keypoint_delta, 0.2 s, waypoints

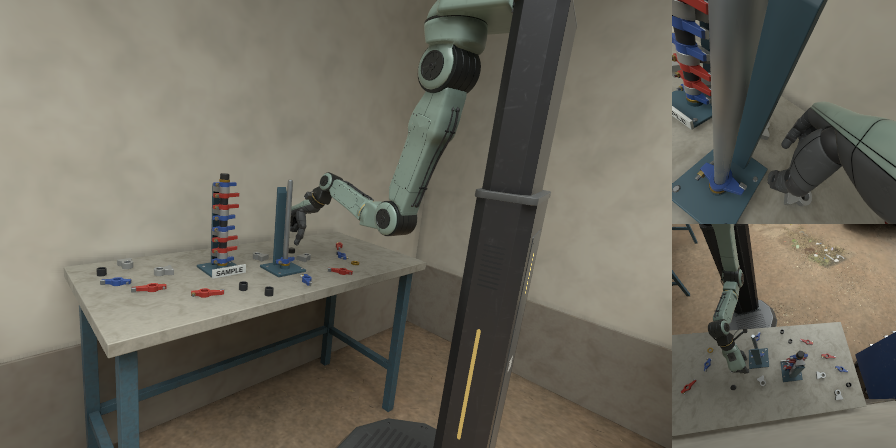R -137 369 1375, -12 98 -14, -77 0 63, 27, tips 20 24 149, 20 88 150, 8 52 89, -14 48 80. Base. Camera 1205, 2 21 98, 100 -9 0

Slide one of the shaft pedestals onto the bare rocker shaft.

R471500515532504529510503510t500500500i500500500m500500500r500500500
